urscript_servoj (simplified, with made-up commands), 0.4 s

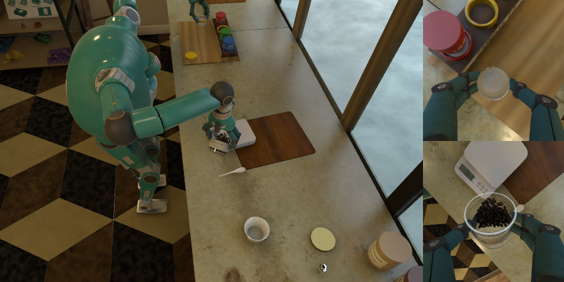R joints 139 104 -117 105 -68 88 -127, 400 -426 130, 4 5 -100, 87 -49 1, 62, tips 0 -43 145, 12 37 146, -12 36 146. L joints 60 115 -62 92 -46 64 -155, 408 520 55, 25 -32 -91, -80 -60 -1, 44, tips 0 32 145, 12 -30 147, -12 -30 147. Torso joints 464. Base. Camera 283 -1107 983, 7 62 -78, 99 -10 1
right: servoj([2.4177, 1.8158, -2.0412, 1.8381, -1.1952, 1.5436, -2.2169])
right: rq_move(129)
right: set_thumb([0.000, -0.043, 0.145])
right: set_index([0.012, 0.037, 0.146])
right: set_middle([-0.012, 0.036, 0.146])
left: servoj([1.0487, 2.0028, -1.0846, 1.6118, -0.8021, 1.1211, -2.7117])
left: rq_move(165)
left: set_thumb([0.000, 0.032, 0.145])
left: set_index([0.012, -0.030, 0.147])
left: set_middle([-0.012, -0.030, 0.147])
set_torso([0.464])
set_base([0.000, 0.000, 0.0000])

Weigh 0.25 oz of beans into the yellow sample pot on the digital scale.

right: servoj([2.4178, 1.8147, -2.0408, 1.8374, -1.1946, 1.5443, -2.2165])
right: rq_move(158)
right: set_thumb([0.000, -0.004, 0.133])
right: set_index([0.012, 0.004, 0.137])
right: set_middle([-0.012, 0.004, 0.137])
left: servoj([1.1039, 2.0204, -0.9450, 1.7803, -0.8839, 1.1676, -2.4486])
left: rq_move(195)
left: set_thumb([0.000, 0.021, 0.143])
left: set_index([0.012, -0.021, 0.146])
left: set_middle([-0.012, -0.021, 0.145])
set_base([0.000, 0.000, 0.0001])
